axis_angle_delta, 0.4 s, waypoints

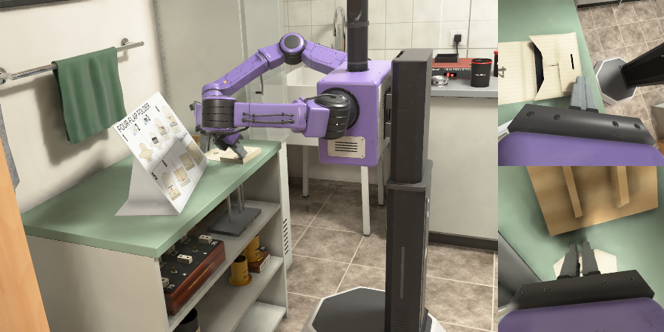R 636 -68 20, 28 -4 -96, -13 -99 0, 11. L 447 11 38, -25 -57 -79, -91 41 -1, 0. Base. Camera -294 1541 626, 40 -85 -35, -91 -40 -8

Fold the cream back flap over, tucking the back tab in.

right position: 0.2 0.0 0.1; rotation: 0.53 -0.83 0.16 0.1
left position: 0.0 0.0 -0.7; rotation: 0.98 0.21 -0.05 0.4; gripper: 0.0
base: 0.0 0.0 0.0
